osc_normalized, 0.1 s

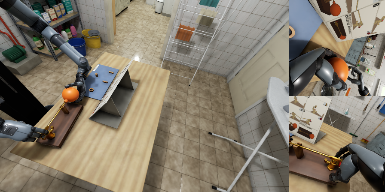R 502 -2 891, -9 25 -96, 95 30 -1, 32, tips 17 13 124, 26 79 125, 6 44 75, -13 40 67. L 421 231 893, 24 -92 30, -57 12 82, 83, tips 17 1 124, 28 -96 125, 6 -100 124, -17 -94 121. Base. Camera 978 66 1510, -27 56 -78, 81 57 13

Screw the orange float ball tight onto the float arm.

[0.000, 0.000, 0.000, 0.000, 0.000, 0.000, 0.34, 0.000, 0.000, 0.000, 0.000, 0.000, 0.000, 0.000, 0.000, 0.000, 0.000, 0.000, 0.000, -0.009, -0.006, 0.009, 0.135, -0.294, -0.001, -0.42, 0.000, 0.000, 0.000, 0.000, 0.000, 0.000, 0.000, 0.000, 0.000, 0.000, 0.000, 0.000, 0.000, 0.000, 0.000]
